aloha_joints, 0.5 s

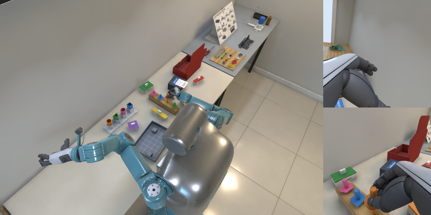R joints -9 50 8 120 13 -65 106, 468 -453 146, 61 24 -75, 37 -93 0, 8, tips 15 36 124, 22 60 125, 4 59 125. L joints 85 -22 30 125 -55 -103 29, 477 379 544, 84 -14 -53, -17 -99 0, 96, tips 15 12 123, 21 -106 124, 4 -106 125. Torso joints 384. Base. Camera -112 453 1381, 35 -50 -79, -79 -61 3
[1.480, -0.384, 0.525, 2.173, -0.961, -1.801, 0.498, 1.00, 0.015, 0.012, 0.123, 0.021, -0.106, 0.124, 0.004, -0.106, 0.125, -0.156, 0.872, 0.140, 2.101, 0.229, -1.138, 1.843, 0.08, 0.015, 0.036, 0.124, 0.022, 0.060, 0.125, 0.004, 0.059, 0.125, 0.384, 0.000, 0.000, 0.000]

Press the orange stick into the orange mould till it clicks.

[1.481, -0.383, 0.524, 2.173, -0.962, -1.802, 0.497, 1.00, 0.015, 0.012, 0.123, 0.021, -0.106, 0.124, 0.004, -0.106, 0.125, 0.224, 0.856, -0.125, 2.168, 0.272, -1.382, 1.806, 0.00, 0.017, 0.049, 0.120, 0.021, 0.051, 0.122, 0.004, 0.056, 0.124, 0.383, 0.000, 0.000, 0.000]
